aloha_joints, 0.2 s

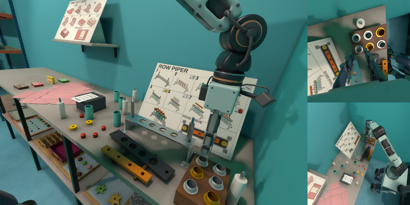R joints 28 53 -30 77 28 57 25, 445 -428 918, 0 0 -100, -100 -2 0, 39. Torso joints 398. Base. Camera 89 -453 1165, 79 48 -39, 54 -83 8
[0.493, 0.930, -0.515, 1.346, 0.491, 0.995, 0.444, 0.28, 0.398, 0.000, 0.000, 0.000]

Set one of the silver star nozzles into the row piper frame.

[0.497, 0.938, -0.514, 1.356, 0.504, 0.973, 0.458, 0.28, 0.398, 0.000, 0.000, 0.000]
